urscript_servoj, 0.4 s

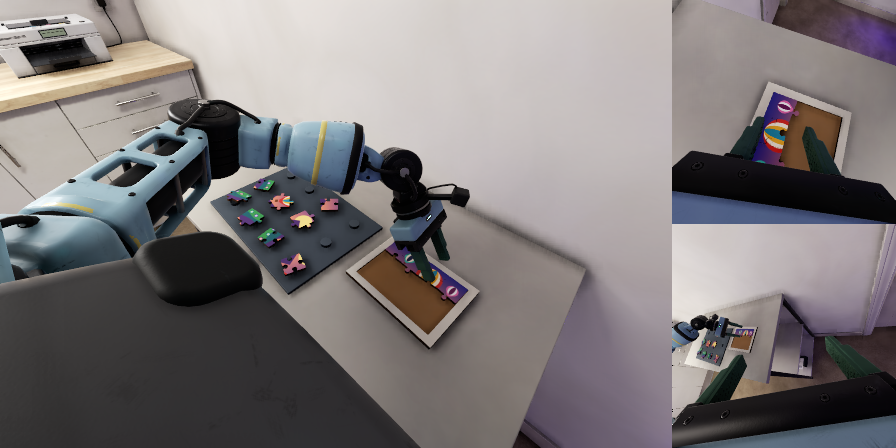R joints 42 65 43 131 106 -100 -148, 360 -377 357, 62 46 -63, 31 -89 -34, 110. L joints 110 46 -98 93 -69 53 -50, 543 145 60, 4 -57 -82, -100 -6 0, 54. Torso joints 414. Base. Head 44 45. Camera 169 56 503, 51 49 -71, 70 -72 0
servoj([0.7405, 1.1372, 0.7419, 2.2808, 1.8466, -1.7448, -2.5754]) # right
rq_move(0) # right
servoj([1.9176, 0.7961, -1.7023, 1.6259, -1.1966, 0.9198, -0.8661]) # left
rq_move(129) # left
set_torso([0.414])
set_base([0.000, 0.000, 0.0000])
set_head([0.7687, 0.7841])

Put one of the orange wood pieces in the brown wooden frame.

servoj([0.7418, 1.1385, 0.7411, 2.2805, 1.8469, -1.7451, -2.5746]) # right
servoj([2.0024, 1.1313, -1.7981, 1.9017, -1.4099, 0.7732, -0.4386]) # left
